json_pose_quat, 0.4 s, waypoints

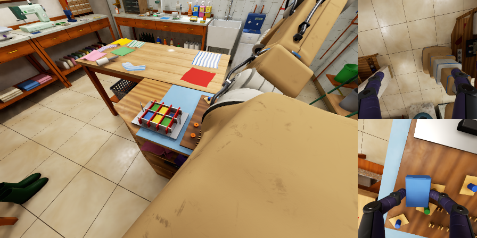R 9 -728 104, 0 0 -100, -41 91 0, 41, tips 0 -29 146, 0 29 146. L 330 336 340, 0 0 -100, 0 -100 0, 126, tips 0 75 146, 0 -74 147. Base. Head -60 50. Camera 52 -69 567, 32 -55 -77, -87 -50 0
{"right": {"position": [0.009, -0.728, 0.104], "rotation": [0.001, -0.212, 0.977, -0.001], "gripper": 0.041, "thumb": [0.000, -0.029, 0.146], "index": [0.000, 0.029, 0.146]}, "left": {"position": [0.330, 0.336, 0.340], "rotation": [0.001, -1.000, -0.001, 0.001], "gripper": 0.126, "thumb": [0.000, 0.075, 0.146], "index": [0.000, -0.074, 0.147]}, "base": [0.000, 0.000, 0.000], "head": [-1.045, 0.874]}

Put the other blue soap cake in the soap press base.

{"right": {"position": [0.128, -0.629, 0.111], "rotation": [0.001, -0.432, 0.902, 0.002], "gripper": 0.026, "thumb": [0.000, -0.015, 0.142], "index": [0.000, 0.009, 0.141]}, "left": {"position": [0.331, 0.335, 0.340], "rotation": [0.000, -1.000, 0.000, 0.001]}}
